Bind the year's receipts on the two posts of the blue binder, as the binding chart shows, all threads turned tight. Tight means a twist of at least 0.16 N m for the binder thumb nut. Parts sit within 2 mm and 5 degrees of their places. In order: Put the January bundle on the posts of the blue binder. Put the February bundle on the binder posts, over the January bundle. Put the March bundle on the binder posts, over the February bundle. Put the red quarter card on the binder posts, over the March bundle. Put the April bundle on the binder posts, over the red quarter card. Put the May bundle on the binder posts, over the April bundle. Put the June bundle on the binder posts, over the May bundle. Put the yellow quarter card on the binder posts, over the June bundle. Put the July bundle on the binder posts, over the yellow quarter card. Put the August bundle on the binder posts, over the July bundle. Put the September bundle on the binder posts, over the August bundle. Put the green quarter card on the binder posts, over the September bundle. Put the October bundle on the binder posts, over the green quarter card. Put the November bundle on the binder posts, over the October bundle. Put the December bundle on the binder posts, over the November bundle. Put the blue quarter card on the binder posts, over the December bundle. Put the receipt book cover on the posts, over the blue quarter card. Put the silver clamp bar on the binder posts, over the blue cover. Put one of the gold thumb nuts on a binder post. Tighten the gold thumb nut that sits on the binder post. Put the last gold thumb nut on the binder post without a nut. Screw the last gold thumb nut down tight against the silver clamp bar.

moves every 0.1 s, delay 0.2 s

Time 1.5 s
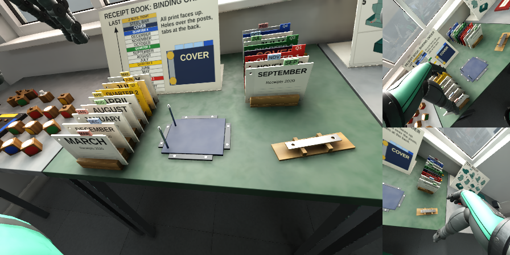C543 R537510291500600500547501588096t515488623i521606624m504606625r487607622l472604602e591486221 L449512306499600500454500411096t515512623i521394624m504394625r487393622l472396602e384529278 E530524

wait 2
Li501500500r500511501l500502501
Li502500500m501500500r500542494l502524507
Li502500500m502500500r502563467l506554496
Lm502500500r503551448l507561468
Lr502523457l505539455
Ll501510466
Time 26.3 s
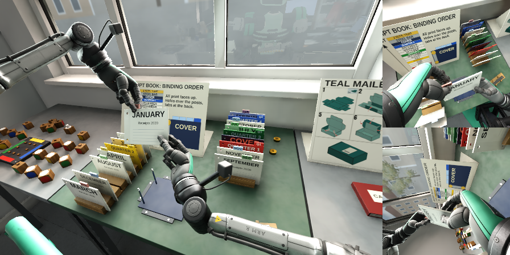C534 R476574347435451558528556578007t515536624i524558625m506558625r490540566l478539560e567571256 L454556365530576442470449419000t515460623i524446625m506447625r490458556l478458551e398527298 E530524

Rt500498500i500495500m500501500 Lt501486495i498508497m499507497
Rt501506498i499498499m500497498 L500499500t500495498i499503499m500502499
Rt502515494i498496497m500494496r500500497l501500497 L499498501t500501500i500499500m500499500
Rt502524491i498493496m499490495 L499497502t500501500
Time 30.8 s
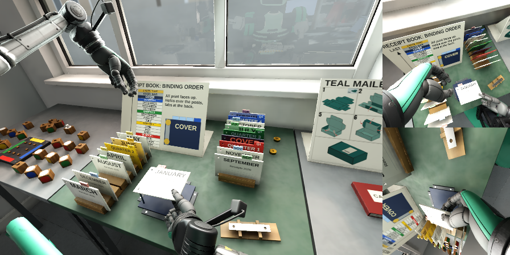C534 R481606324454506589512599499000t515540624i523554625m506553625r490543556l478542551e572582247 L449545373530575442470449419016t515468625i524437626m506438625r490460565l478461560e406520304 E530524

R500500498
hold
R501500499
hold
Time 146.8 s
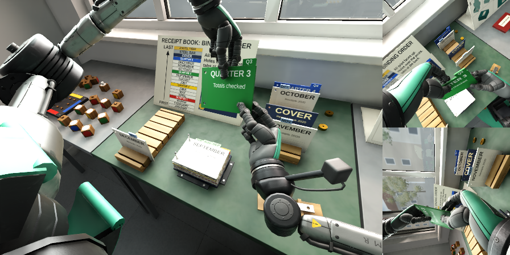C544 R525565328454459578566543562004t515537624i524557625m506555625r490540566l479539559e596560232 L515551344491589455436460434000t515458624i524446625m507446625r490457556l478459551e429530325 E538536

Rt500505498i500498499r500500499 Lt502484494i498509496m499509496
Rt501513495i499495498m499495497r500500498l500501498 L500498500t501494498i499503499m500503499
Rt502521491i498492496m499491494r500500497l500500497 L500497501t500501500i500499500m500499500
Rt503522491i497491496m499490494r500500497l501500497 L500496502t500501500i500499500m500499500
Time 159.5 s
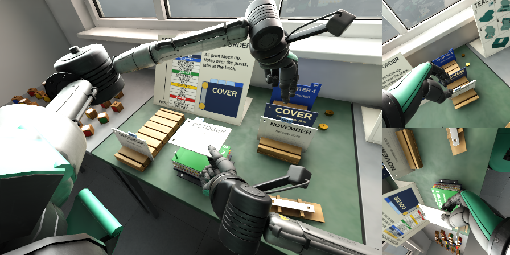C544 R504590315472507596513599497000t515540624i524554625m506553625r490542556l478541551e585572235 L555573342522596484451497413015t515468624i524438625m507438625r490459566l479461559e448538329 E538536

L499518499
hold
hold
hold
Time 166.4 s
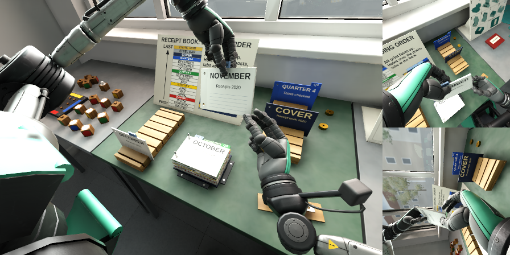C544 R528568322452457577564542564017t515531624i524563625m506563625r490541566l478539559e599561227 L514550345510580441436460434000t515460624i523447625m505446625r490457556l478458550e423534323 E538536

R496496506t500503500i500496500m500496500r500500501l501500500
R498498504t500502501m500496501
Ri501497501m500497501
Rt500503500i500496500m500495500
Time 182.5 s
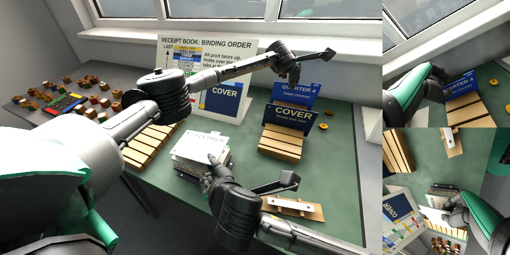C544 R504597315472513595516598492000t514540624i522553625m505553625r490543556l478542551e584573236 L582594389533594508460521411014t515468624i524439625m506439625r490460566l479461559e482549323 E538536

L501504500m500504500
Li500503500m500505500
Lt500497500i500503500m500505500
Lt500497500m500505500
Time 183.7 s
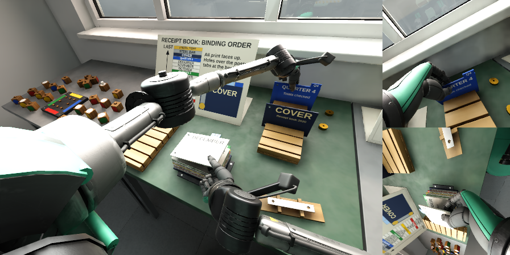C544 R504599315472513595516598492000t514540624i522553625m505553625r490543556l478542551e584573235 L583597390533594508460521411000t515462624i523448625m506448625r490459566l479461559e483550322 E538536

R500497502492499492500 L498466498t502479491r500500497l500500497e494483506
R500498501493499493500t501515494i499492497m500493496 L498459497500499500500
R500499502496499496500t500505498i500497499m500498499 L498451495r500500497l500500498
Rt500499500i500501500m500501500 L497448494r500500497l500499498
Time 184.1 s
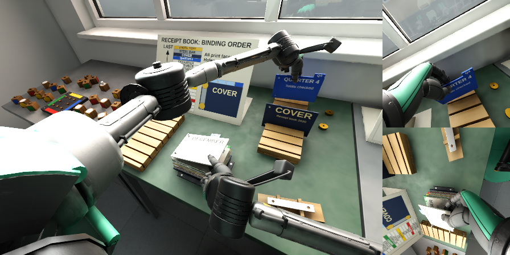C544 R504599316472523593525595483000t515540624i523554625m505553625r490543556l478542551e582571239 L582586389533594508460522411000t515461624i523448625m507448625r490460562l479461556e482547323 E538536

R500500502t500499500m500502500 L492448491498501500500
Rt500498500i499502500m500502500 L484454488496502500500r500499497l500499498e482481508
Rt500498500i500502500m500503500 L471469483493503501500e468487510
R501499500t500496500i500504500m500504500 L459484477490504502500
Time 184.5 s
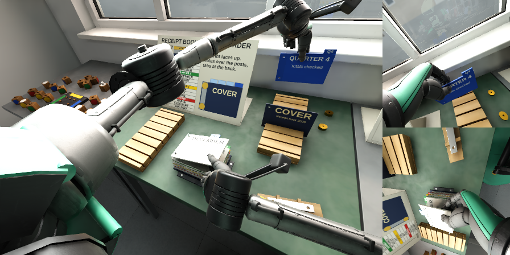C544 R504599317472526592527594481002t515538624i523555625m505555625r490543556l478542551e581569241 L581567387533594508460521411000t515461624i523448625m507448625r490460559l479460553e479539326 E538536

R506500499 L453493474488505502500m498511494r499499499l500499499
R511502497 L453496474488506502500
R515503496 L453496474487506503500
R516502496 L453496473487506503500
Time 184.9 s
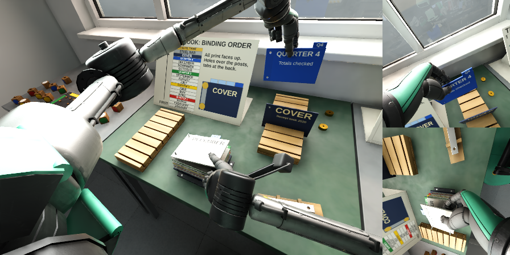C544 R506600317472526592527594481010t514534624i523560625m505559625r490543556l478542551e582569240 L563557376531595493454508411000t515461624i523448625m504449625r490458557l478459552e462536329 E538536

R515502497 L453496473487506502500e458498496
R513501497i500499500e509502490 L452496474487506502500
R508495497504500497500 L452496474487506502500
R503489498509499495500 L453496474487506503500
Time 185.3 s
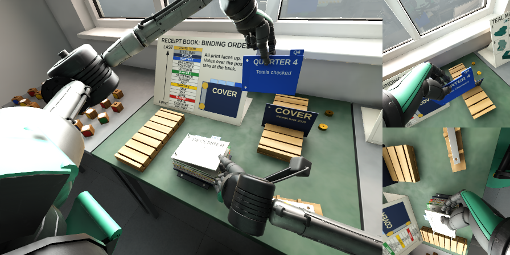C544 R513601315472526592527594481011t514534624i523560625m505559625r490543556l478542551e587569236 L543555364527593475447493415000t515461624i523447625m502450624r490458556l478458551e443537329 E538536

R501485500514498493500t500499500i500501500m500501500r500498504l500499501 L453495474487505503500t501479491m503511494r500499499
R501483500516497491500i501501500m500502500r500499504l501498505 L454496474488505502500
R501482499516497491500i501502500m501502500r500498507l500498504 L461497478490505502500
R503482500516497492500t501499500 L470497484492504501500t499479491m498510495
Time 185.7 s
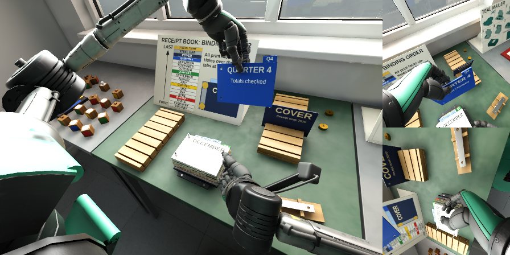C544 R514597315472517594533594493011t514534624i523559625m505559625r490542557l478541551e589568234 L525553354522589460442479421000t515461624i523447625m504449625r490458556l478458551e427537324 E538536

R506483501517497492500r500499505l501498503 L483499491494502501500
R509485502517498491500t500499500i500501500m500501500r500500502l501499503
R512487503516498491500r500500502
R514487504516497491500t500499500i500502500m500501500
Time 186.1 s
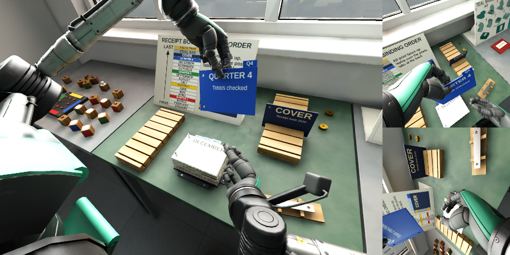C544 R515588315468498595545588517014t515532624i524561625m506561625r490540564l478539556e592566233 L512552346519584450439470427000t516461624i523448625m509449625r490457556l478458551e417536319 E538536

R515487504517497491500l500500501
R515487503517497492500t500498500m500501500
R515487504516497492500l500501501
R515487504516497491500i500501500m500501500
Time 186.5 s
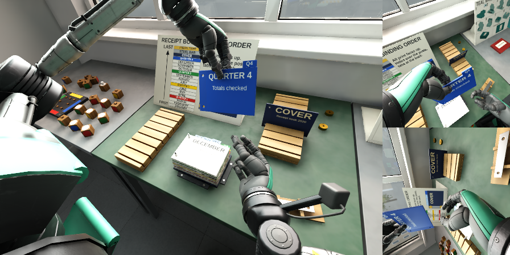C544 R522581317462478590556572541016t515531624i524563625m506562625r490540566l479538558e596563230 L512552346518584449439469427000t516461624i523447625m509449625r490457556l478458551e417536320 E538536

R515488504516497491500
R515488504516497492500m500501500 Li498508497m496511494
R512490503514498493500l501500501
R509492502510499494500
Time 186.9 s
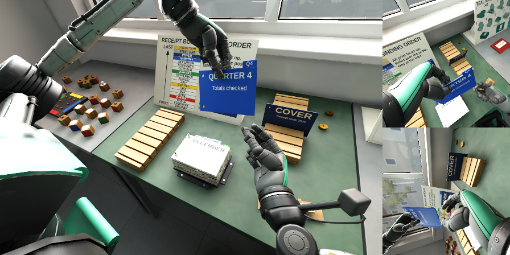C544 R528575318454463581562553559019t515530624i524564625m506563625r490540566l478539559e600561226 L512552346518584449439469427000t516461624i523447625m508449625r490457556l478458551e417536319 E538536

R505496501505499497500
R502498500
hold
hold
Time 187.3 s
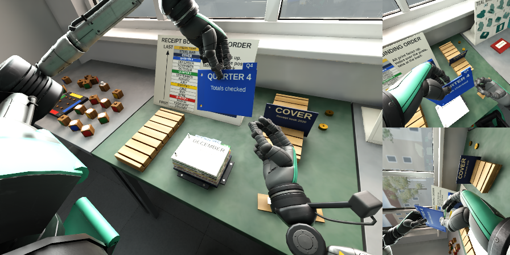C544 R531572319450457575563541566019t515530624i524564625m506564625r490540566l479539560e602560224 L512552346518584449439469427000t514461624i522447625m502450625r490457556l478458551e417536320 E538536

Lt500480492i499510496m503511494
hold
R500500501
R499500505501497502500
R499500510502494504500
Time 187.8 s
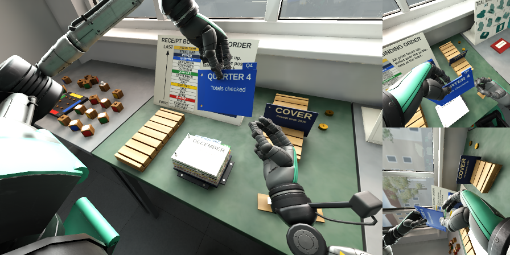C544 R531572319450457575563541566019t515530624i524564625m506564625r490540566l479539560e602560224 L512552346518584449439469427000t514461624i523448625m502450624r490457556l478458551e417536320 E538536

R499500514501492505500
R498499515501491505500t500501500i500499500m500499500
R495496514501494504500t501504500m500498500l500500499
R493494512500497502500t500501500l500500499 Lt499478491i498508496m503511493
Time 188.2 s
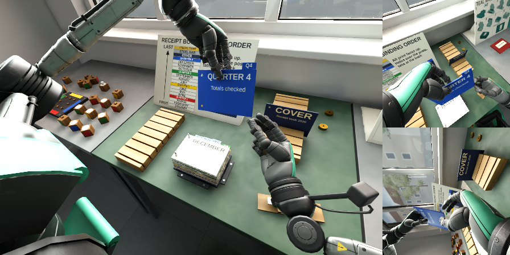C544 R530572323447453570556543571019t515530624i524564625m506564625r490540566l479539560e601560224 L512552346518584449439469427000t514462624i524448625m502450624r490457556l478458551e417536320 E538536

R492493510t500502500i500499500
R494493508t501508498i499496499m500496499r500500498l500500498
R495495505t500503500i500496500m500496500r501500500l500500501 Lm499509495
Rt500502501m500496501r500500501
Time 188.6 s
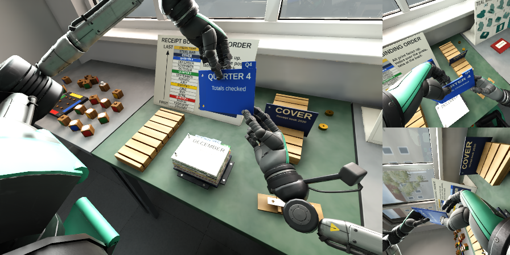C544 R528570328445450567550544575015t515532624i524563625m506562625r490540566l479539559e600560228 L512552346518584449439469427000t514462624i523448624m506450625r490457556l478458551e417536319 E538536

R499499501i501498501m500497501r500500501
Rt500502500i500496500m500495500
Rt500504500i500496500m500494500
Rt500504500i500495500m500495500
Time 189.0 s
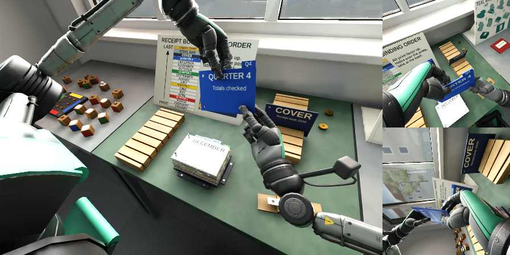C544 R526569329445450567550544574008t515536624i524559625m506558625r490540566l479539560e599559229 L512552346518584449439469427000t514461624i524448624m507449625r490457556l478458551e417536319 E538536

Rt500499500i500495500m500500499
Ri500495500m500500499 Lt499484494i498506498m499508496
Rt501510497i499497499m499494498r500500499l500500499 L500499500t500495498i499502499m500503498
Rt502519494i498495497m499490496r500500497l501500497 L500497501t500501500i500499500m500499500
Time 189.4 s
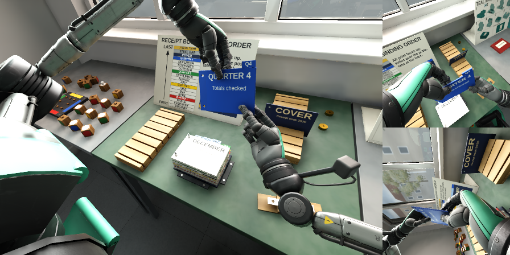C544 R526569330445450567550544574002t515537625i524554626m507554626r490540566l479539560e599559229 L512552346518584449439469427000t514461624i524448624m507449625r490457556l478458551e417536320 E538536

Rt502524490i497492495m499488494 L499496502t500501500
R500501498t502522491r500500497l501501497 L499494504
R496510493497501502500i498489495m499488494r500500497l501500497 L499486509501500500500t499500500i500500499m500499500
R492518488492502504500r500500497l500500498 L503480515502500500500t499503500i500497500m500496500
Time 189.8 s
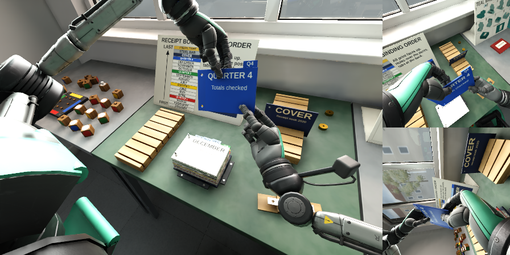C544 R526568330445450567550544574000t516540624i523553625m506553625r490540564l479539557e598559229 L512551346518584449439469427002t515463624i524446625m507448625r490457556l478458551e417536320 E538536

R486516487485503507500r500500497l500500498e497503503 L519493513505499500500t500505499i500493500m500491500r500500503l500501501e519496510
R483510488480504510500e496498508 L537511507508497501500t500504500i500494501r500501504l501502505
R480508489477504512500i497490496r500501497l500501498e493497511 L546522504509496501500t501502500r500502507l500501504
R480508489476505512500 L548525503510496500500m499498500r500501504l500501503
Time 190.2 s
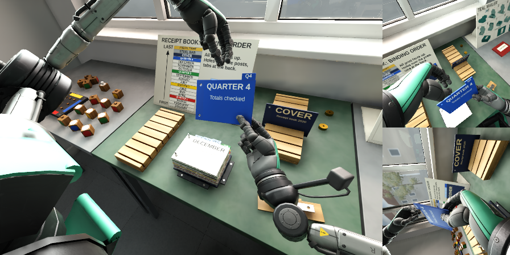C544 R524574326448454572550552569000t516540624i524553625m507552625r490540561l479539555e598561229 L513546351519585450439471427005t514465624i524444624m507446625r490457556l478458551e422535323 E538536

R480507489476505511500 L547525502510496500500r500499503l500500502
R480508489476505511500t501520491r500501498l500501498 L547526501510496500500r500500502
R480507489477505512500 L547526502510496500500r500500502l501500502
R480508490477504512500 L547526502510496499500i500499500
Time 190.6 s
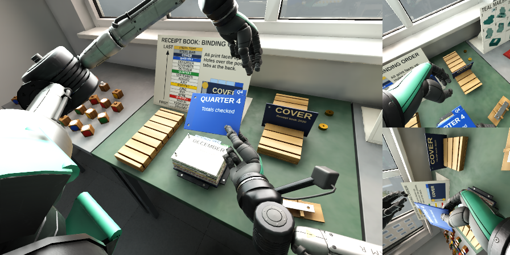C544 R515579322461476589541582540000t516540624i523553625m507552625r490541558l479540553e594560234 L534556354520591464444481420014t515468624i524439625m506439625r490459562l478460556e435537327 E538536

R480509490476504512500r499502499 L547525502510496499500r500500502l500500502
R482511491477504511500 L546527502510496500500
R488519494485503507500 L539533501509496500500r500501501l500500501e532508499
R495525498 L530539500507497499500e523511498
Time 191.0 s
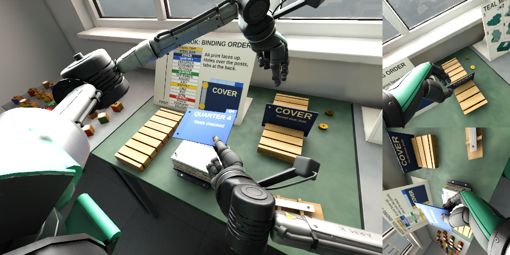C544 R508583318469499595529595511000t516540624i523553625m507552625r490541556l478541551e588561240 L552565355522595476448490415014t515468624i524439625m506439625r490459564l479460558e450540329 E538536

R499518499499500500500 L516538500
R500507499 L505532500
L500518499
L499507499
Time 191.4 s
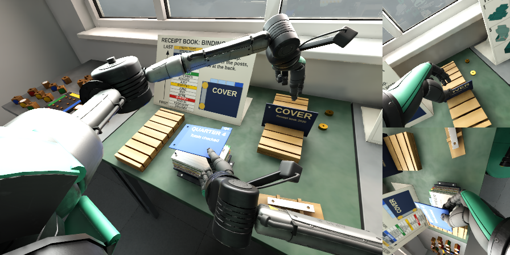C544 R504592316472513595521597492000t516540624i523553625m507552625r490543556l478541551e585565241 L567582357522597487452499412015t515468624i524438625m506439625r490460566l478460559e460545329 E538536

Rt500520492
hold
R500500500m498488493 L500501500
R498502500499501498500 L500508501500499500500
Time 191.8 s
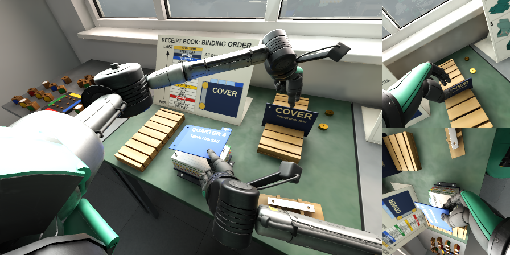C544 R504592316472513595521597492000t516540624i523553625m507552625r490543556l478541551e585565241 L567586357523597487452500412015t515468624i524438625m506439625r490460566l478460559e460547328 E538536

R496505499499501495500 L499515501500498501500
R496506499499501494500 L500518501
R497505499499501495500 L500516501500499500500
R498506499499501497500 L501512499
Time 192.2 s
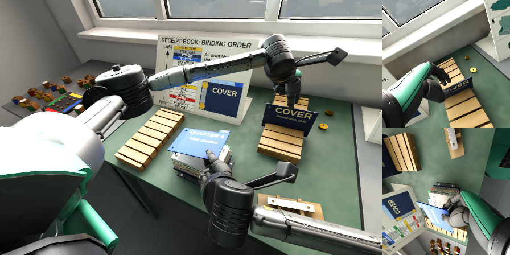C544 R503594315473515595524597491000t515539624i523553625m502550624r490543556l478541551e583565242 L567590357522597488453500412015t515468624i524438625m506439625r490460566l478460559e460548328 E538536

R499507499t500521491 L502509498t500497500i500502500m500502500
R500507500 L502506499t500495500i500504500m500504500
R500506500 L501503499i500505500
R500504500 L500501500t500495500i500505500m500504500
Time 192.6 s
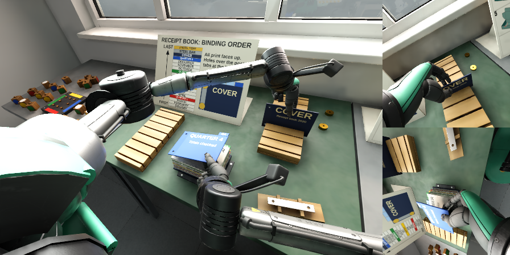C544 R502596315475518595529595490000t515539624i523553625m502550624r490543556l478541551e581565244 L568595357523597488454499411014t515467624i524439625m506439625r490460566l478460559e461551328 E538536

Lt500496500i500505500m500504500
Lt500496500i500505500m500504500
Rt499521492 Lt500495500i500505500m500504500
Lt500499500i500501500
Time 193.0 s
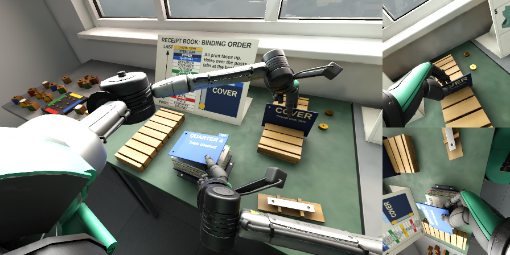C544 R503598315475518595529595490000t515539624i523553625m502550624r490543556l478541551e581565243 L568596357523597488454499411003t515462624i524444625m506444625r490460566l478460559e461551328 E538536

Lt501490496i499504498m500503498r500500499
Lt502482492i498508496m500506496r500500497l501500498
Lt503476489i497511495m499509494
Rt498521491m503488493 Lt502478490r500500497l501499497
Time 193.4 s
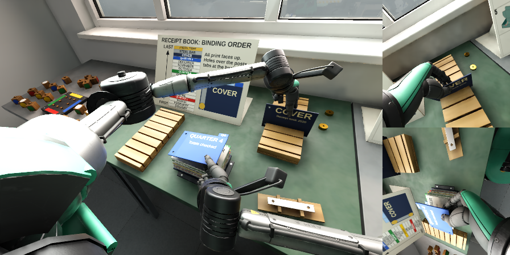C544 R503598315475518595529595490000t514540624i523553625m502550624r490543556l478541551e581566243 L568596357523597488454499411000t515461625i524446626m506446625r490460566l478460559e461551328 E538536

R500495499 L500499499t502479491i497512495m499510495r500500497
R500490499m502489494 Ll501500498
R500488500m498491495 Lr500500497l500500498
R500489500m497492496
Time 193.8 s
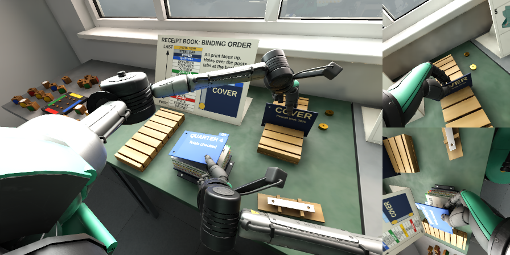C544 R503598315475518595529595490000t515539624i523553625m507551625r490543556l478541551e581565243 L568596357523597488454499411000t515459624i524447625m506446624r490460562l479460556e461551328 E538536

R500492499 Lr500499497l500500498
Rm498490495
Lr500499498l500499498
Rm499489494
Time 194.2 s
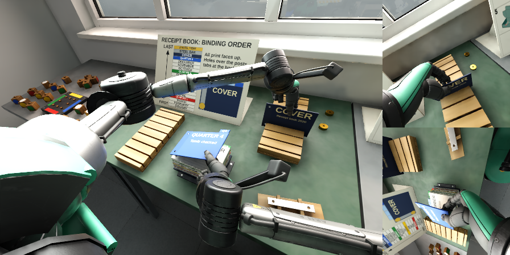C544 R503593315475518595529595490000t514539624i523553625m507552625r490543556l478541551e581563244 L568596357523597488454499411000t515459624i524447625m506446625r490460559l479460554e461551327 E538536

R500500499
R500502499503500502500 Lt503479491r500499499l500499499
R501505498505500505500
R502506498506500505500
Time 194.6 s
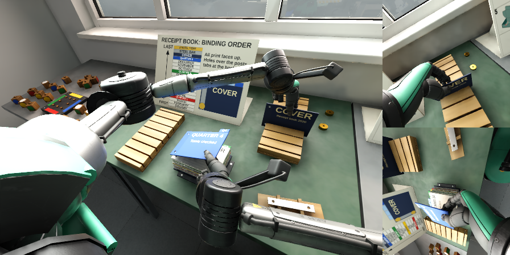C544 R503593315475518595529595490000t514539624i523552625m507552625r490543556l478541551e581563244 L568596357523597488454499411000t515459624i524447625m506446625r490459557l478459552e461551327 E538536

R501505499505500504500
R500506499503500503500t499521491i499492496
R500507499
R500507500
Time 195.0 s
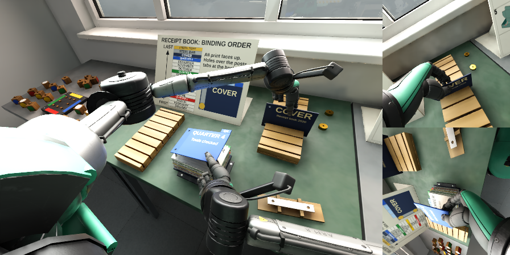C544 R503595315474509596523597497000t514539624i523552625m508552625r490543556l478541551e583566241 L568596357523597488454500411000t515459624i524447625m506446625r490458556l478458551e461551328 E538536

R501506500
R501504499
hold
hold
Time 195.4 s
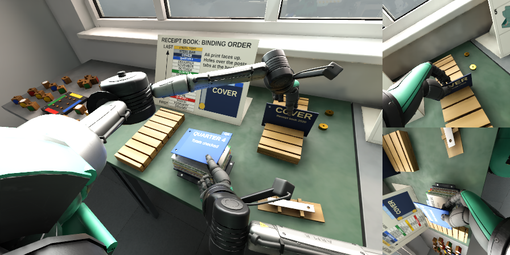C544 R503598315474508596521598498000t515539624i524552624m508551625r490543556l478541551e583568240 L568596357523597488454500411000t515459624i524447625m506446625r490458556l478458551e461551328 E538536

hold
R500495500
R500490500
R500487500
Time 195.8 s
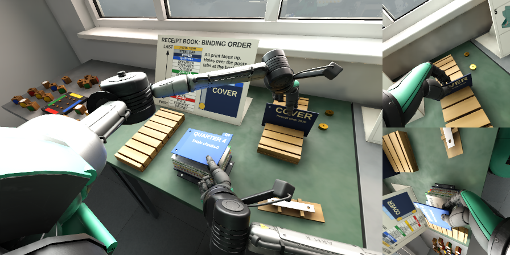C544 R503599315474508596521598498000t515539624i524553624m508552625r490543556l478541551e584568240 L568596357523597488454500411000t515459624i524447625m506446625r490458556l478458551e461551328 E538536

R499488500t500521490i498493497m497488493
R499493500
hold
hold
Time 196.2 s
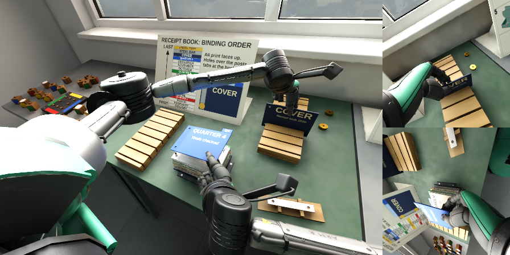C544 R503594315474508596522598498000t515540624i524553624m506552625r490543556l478541551e584566241 L568596357523597488454500411000t515459624i524447625m506446625r490458556l478458551e461551328 E538536

R500499499
hold
R500501500499500498500
R500503501498499497500
R499503502497499497500
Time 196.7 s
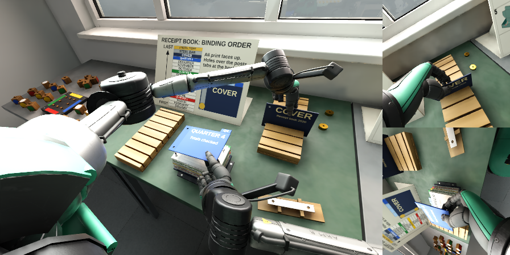C544 R503594315474508596522598498000t514539624i523553625m505551625r490543556l478541551e584566241 L568596357523597488454500411000t515459624i524447625m506446625r490458556l478458551e461551328 E538536

R500503502497499497500
R500504501
R500506500
R500507499
